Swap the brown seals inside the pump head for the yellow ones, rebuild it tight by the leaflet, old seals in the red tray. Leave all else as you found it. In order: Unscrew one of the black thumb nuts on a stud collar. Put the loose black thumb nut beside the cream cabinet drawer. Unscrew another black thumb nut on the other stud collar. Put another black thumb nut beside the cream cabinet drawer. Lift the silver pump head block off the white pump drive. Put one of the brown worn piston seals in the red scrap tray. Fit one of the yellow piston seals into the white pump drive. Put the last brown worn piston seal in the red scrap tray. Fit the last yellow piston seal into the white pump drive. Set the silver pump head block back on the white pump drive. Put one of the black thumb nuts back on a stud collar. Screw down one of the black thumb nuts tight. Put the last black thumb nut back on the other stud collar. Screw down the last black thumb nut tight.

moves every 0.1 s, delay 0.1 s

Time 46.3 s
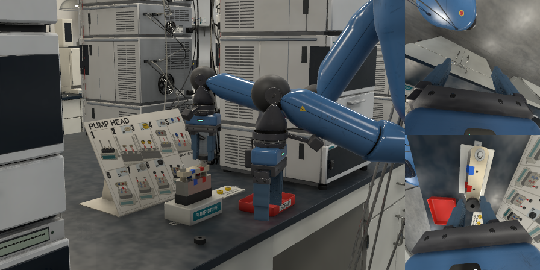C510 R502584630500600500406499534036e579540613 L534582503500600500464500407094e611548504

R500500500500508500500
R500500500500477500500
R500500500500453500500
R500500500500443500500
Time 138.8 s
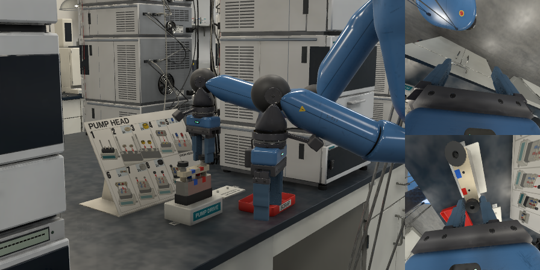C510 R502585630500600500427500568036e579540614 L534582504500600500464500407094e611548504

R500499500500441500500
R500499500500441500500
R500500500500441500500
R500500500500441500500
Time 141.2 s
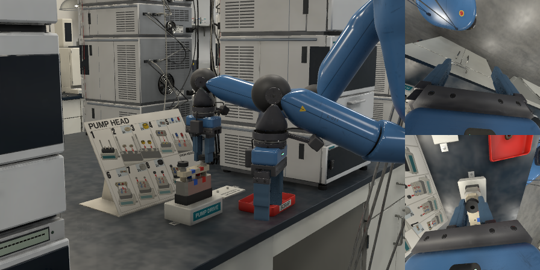C510 R502585630500600500576500435028e579540614 L534582503500600500464500407094e611548504

R500500500500559500500
R500500500500559500500
R500500500500558500500
R500500500499559500500
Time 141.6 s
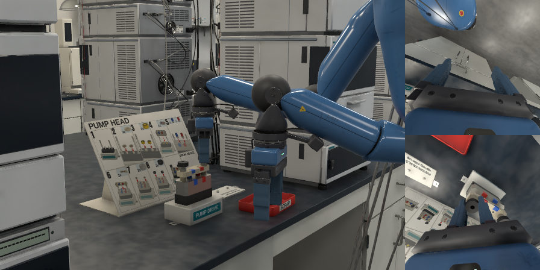C510 R502585630500600500507500400028e579540614 L534582503500600500464500407094e611548504

R500500500499559500500
R500500500499558500500
R500500500499559500500
R500500500499559500500
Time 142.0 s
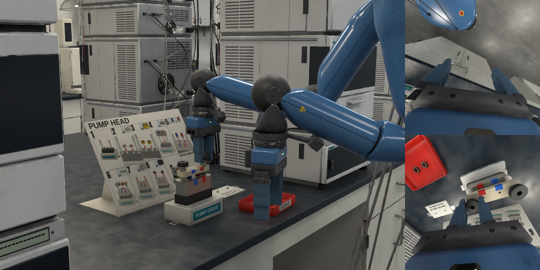C510 R502585630500600500427500432028e579540614 L534582503500600500464500407094e611548504

R500500500499559500500
R500500500500559500500
R500500500500559500500
R500500500500559500500
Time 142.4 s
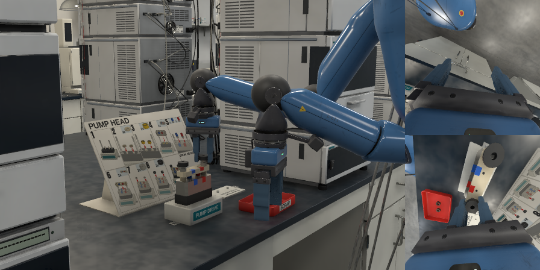C510 R502585630500600500403500526028e579540614 L534582503500600500464500407094e611548504

R500500501500558500500
R500500501500558500500
R500500500500559500500
R500500500500555500500
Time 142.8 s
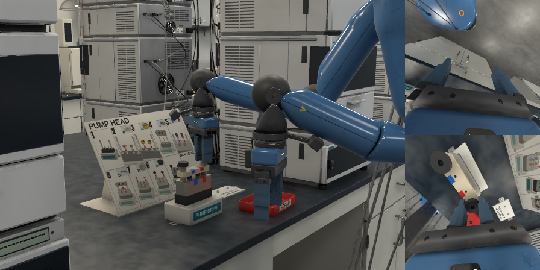C510 R502585630500600500459500591028e579540614 L534582503500600500464500407094e611548504

R501500500500534500500
R501500500500512500500
hold
hold
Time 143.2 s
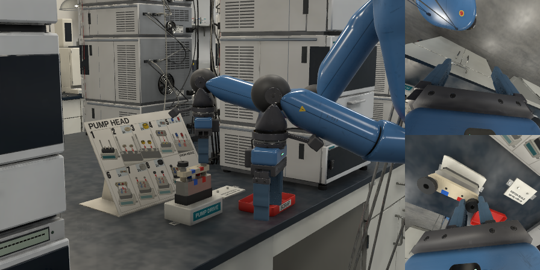C510 R502585630500600500500500600028e579540614 L534582503500600500464500407094e611548504

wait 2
R500500500500499500510
R500500500500495500508
R500500500500475500500
R501500500500453500500
R500499500500443500500
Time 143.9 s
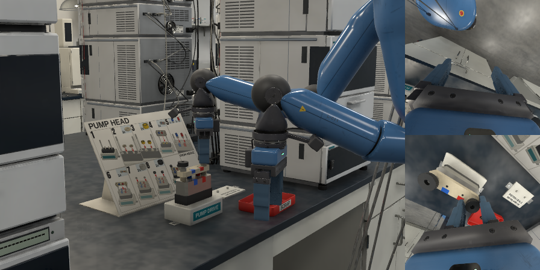C510 R502586630500600500492500600035e579540614 L534582503500600500464500407094e611548504

R500499500500442500500
R500500500500441500500
R500500500500441500500
R500500500500441500500
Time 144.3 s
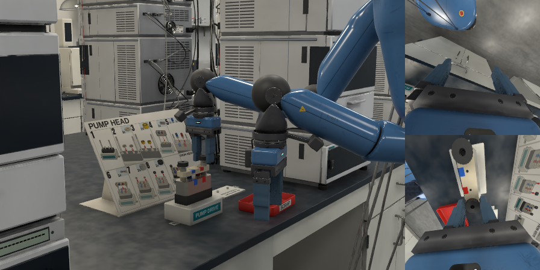C510 R502585630500600500420500560036e579540614 L534582503500600500464500407094e611548504

R500499500500442501500
R500499500500442500500
R500500500500441500500
R500500500500441500500
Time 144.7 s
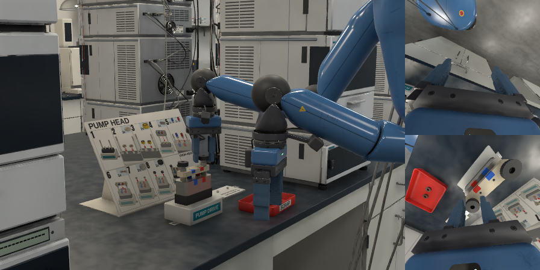C510 R502585630500600500407500464036e579540614 L534582503500600500464500407094e611548504

R501500500500441500500
R500500500500441500500
R500500500500442500500
R500499500500442500500
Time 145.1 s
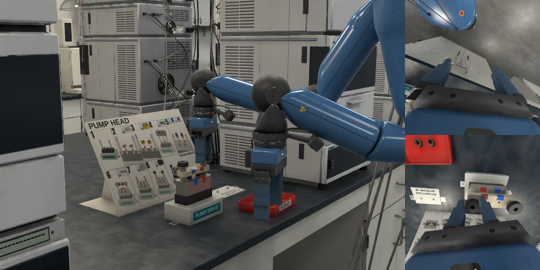C510 R502586630500600500470500405036e579540614 L534582503500600500464500407094e611548504

R500499500500441500500
R500500500500441500500
R500500500500441500500
R500500500500441500500
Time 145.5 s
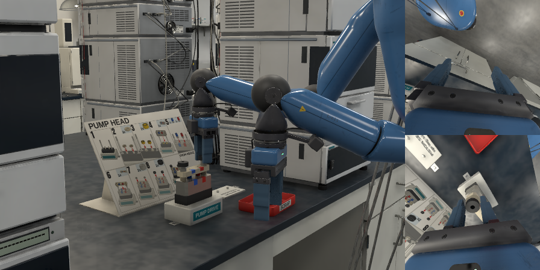C510 R502585630500600499546500411036e579540614 L534582503500600500464500407094e611548504

R500500500500442500500
R500499500500442501500
R500499500500445501464
R501500500500466500500
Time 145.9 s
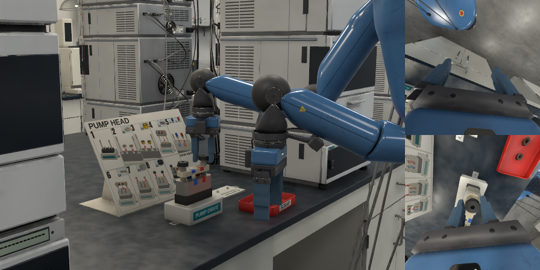C510 R502585630500600499600500492036e579540614 L534582503500600500464500407094e611548504

R501500500500493500500
R500500500500523500500
R500500500500547500500
R500500500500557500500
